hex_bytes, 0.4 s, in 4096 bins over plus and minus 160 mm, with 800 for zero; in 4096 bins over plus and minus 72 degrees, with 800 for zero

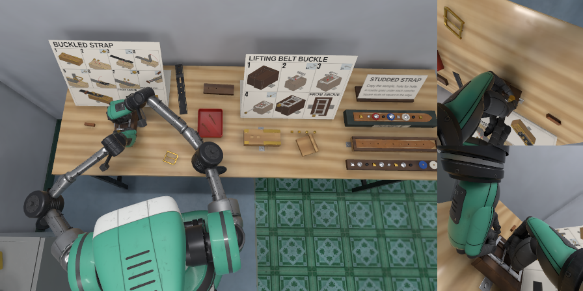R -413 1084 420, -25 97 -5, -95 -26 -19, 0, tips 21 44 81, 18 42 122, 6 43 74, -10 40 66, -22 38 60. L -414 1098 377, -60 51 62, -65 -76 0, 3, tips 16 -34 124, 16 -59 125, 6 -45 63, -10 -41 57, -22 -41 52. Base. Camera 1149, 1 96 28, 100 -1 0

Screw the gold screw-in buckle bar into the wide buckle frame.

800800800800800800FFF8008008008008008008008008008008008008008008008087FD7FB80180080BF3A8058AD8337F17798268008008008008008007F47FB800800800800
